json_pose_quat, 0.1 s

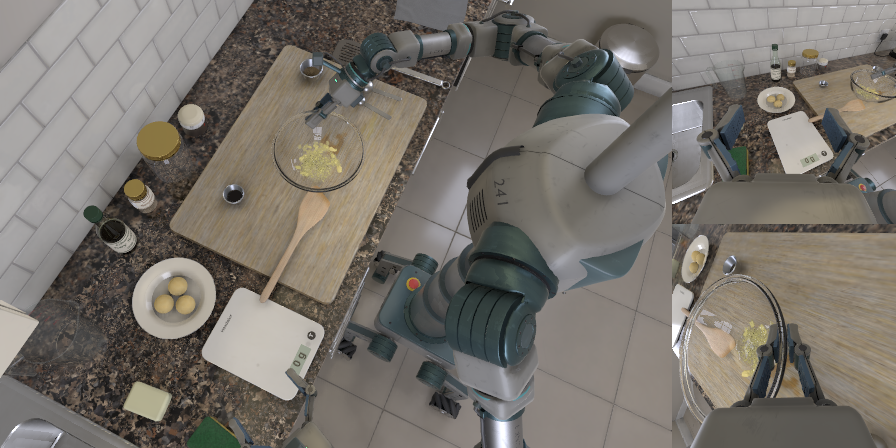R 516 -111 80, 41 65 -65, 52 -75 -42, 9. L 265 471 280, 92 -32 -24, -33 -94 -1, 96. Camera 173 451 1075, 15 -33 -93, -87 -49 3
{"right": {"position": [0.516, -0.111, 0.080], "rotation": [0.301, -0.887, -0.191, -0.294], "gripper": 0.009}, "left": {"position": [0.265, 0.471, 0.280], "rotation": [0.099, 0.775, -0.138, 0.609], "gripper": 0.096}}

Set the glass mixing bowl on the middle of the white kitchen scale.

{"right": {"position": [0.516, -0.111, 0.084], "rotation": [0.305, -0.886, -0.189, -0.295], "gripper": 0.000}, "left": {"position": [0.265, 0.471, 0.281], "rotation": [0.099, 0.774, -0.138, 0.610]}}
